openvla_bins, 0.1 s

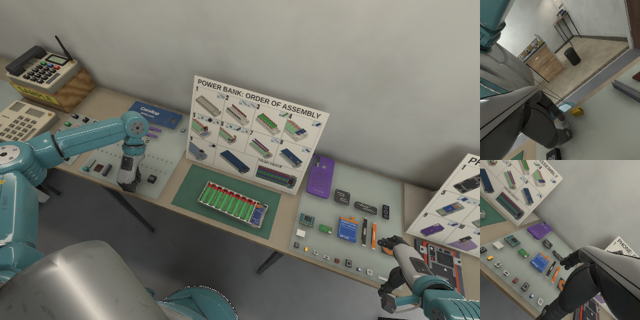R 351 261 579, -5 51 86, 33 -80 50, 96, tips 15 -12 123, 21 106 124, 4 106 125. L -353 82 797, -5 52 85, 22 -83 52, 9, tips 15 -29 124, 15 -64 125, 7 -43 74. Base. Camera 1620, 5 -52 -86

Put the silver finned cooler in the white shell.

128 128 128 128 128 128 255 128 128 128 128 128 128 128 128 128 128 128 128 128 128 128 0 128 128 128 128 128 128 128 128 128 128 128 128
